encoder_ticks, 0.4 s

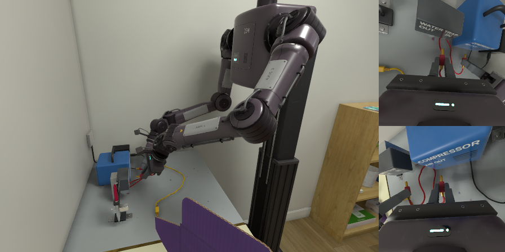R joints 5 -1 0 71 -29 -45 32, 541 -102 859, 42 36 -83, 0 -92 -40, 13. L joints 38 24 -77 75 -21 -32 110, 533 5 883, 45 -33 -83, 8 -91 40, 13. Torso joints 936. Base. Camera 515 763 1371, -21 -92 -34, -98 22 2
2103,2036,2043,2857,1715,1533,2413,13,2480,2327,1174,2900,1811,1688,3297,13,936,0,0,2048

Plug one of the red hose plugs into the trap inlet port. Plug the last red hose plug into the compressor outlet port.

2125,2036,2062,2829,1673,1538,2411,0,2489,2324,1176,2878,1799,1735,3279,0,936,0,0,2048
